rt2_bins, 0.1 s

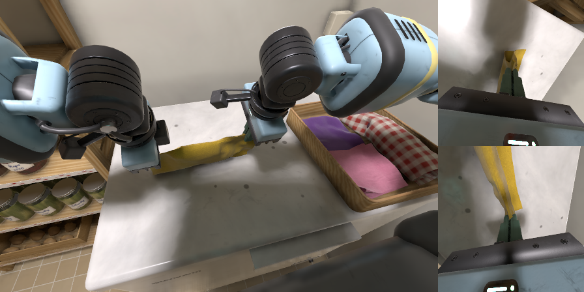R 488 -169 90, 35 1 -93, 93 -1 35, 2. L 485 51 89, 35 0 -94, 94 0 35, 2. Base. Camera 212 -21 390, 65 -18 -74, -26 -96 0

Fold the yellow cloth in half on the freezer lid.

0 123 128 123 128 128 128 255 122 127 124 128 128 128 255 128 128 128
